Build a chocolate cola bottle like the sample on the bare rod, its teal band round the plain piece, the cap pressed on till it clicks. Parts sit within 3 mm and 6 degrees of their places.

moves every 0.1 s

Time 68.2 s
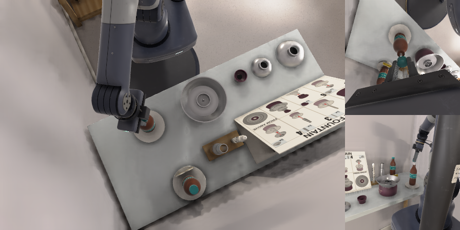C581 R477697279521598497516500599026e474609359

R499500500
hold
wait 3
R500501500
hold
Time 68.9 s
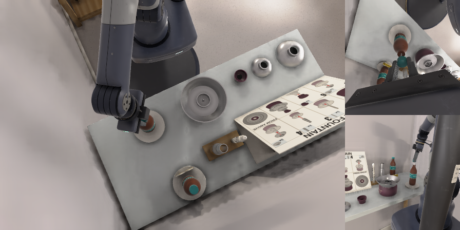C581 R477697279520598497516500599026e473609359

hold
hold
R499502501
R497506501
R497508500
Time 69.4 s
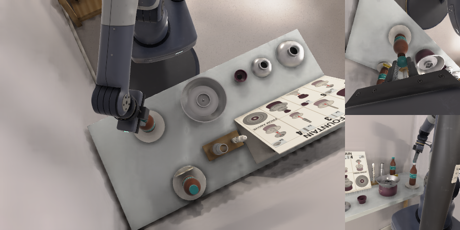C581 R477698279521598497516500599026e473609358

R499508500
R500507500
R500507501
R500506501
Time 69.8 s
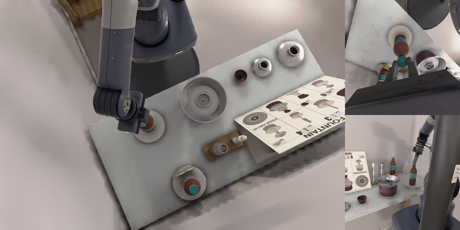C581 R476702279521598497516500599026e473610357

R499505500
R499505500
R499506500
R499508501
